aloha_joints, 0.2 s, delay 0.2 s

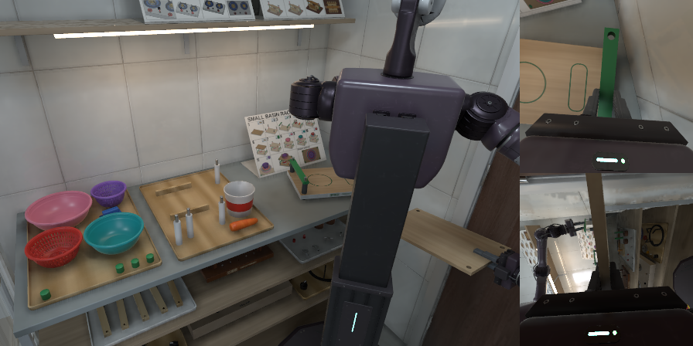R joints -55 51 -13 70 18 78 -57, 150 -387 41, 70 70 -14, -10 -10 -99, 12. L joints 83 -12 -116 40 -66 -6 -6, 619 -19 125, 30 15 -94, 45 -90 0, 25. Torso joints 856. Base. Camera -909 110 823, 85 21 -48, 26 -97 2
[1.447, -0.217, -2.027, 0.704, -1.150, -0.105, -0.111, 0.23, -0.966, 0.893, -0.231, 1.227, 0.320, 1.367, -0.997, 0.11, 0.856, 0.000, 0.000, 0.000]

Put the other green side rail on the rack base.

[1.440, -0.227, -2.027, 0.698, -1.147, -0.107, -0.107, 0.00, -0.951, 0.879, -0.229, 1.210, 0.317, 1.397, -0.995, 0.00, 0.856, 0.000, 0.000, 0.000]
